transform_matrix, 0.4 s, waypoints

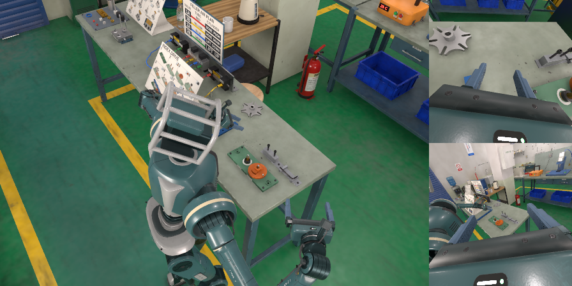R 315 -352 495, 44 89 -13, 89 -45 -1, 110. L 464 422 75, 80 -15 -57, -19 -98 0, 60. Base. Camera -195 -826 1467, 26 62 -74, 93 -37 1
right matrix: 0.066 0.893 0.445 0.315 0.111 -0.449 0.886 -0.352 0.992 -0.009 -0.128 0.495; gripper: 0.110
left matrix: 0.564 -0.188 0.804 0.464 -0.109 -0.982 -0.153 0.422 0.818 -0.002 -0.575 0.075; gripper: 0.060
base: 0.000 0.000 0.000

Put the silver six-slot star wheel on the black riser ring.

right matrix: 0.066 0.893 0.445 0.316 0.111 -0.449 0.886 -0.352 0.992 -0.009 -0.128 0.495
left matrix: 0.568 0.088 0.818 0.560 0.047 -0.996 0.074 0.539 0.822 -0.004 -0.570 0.072
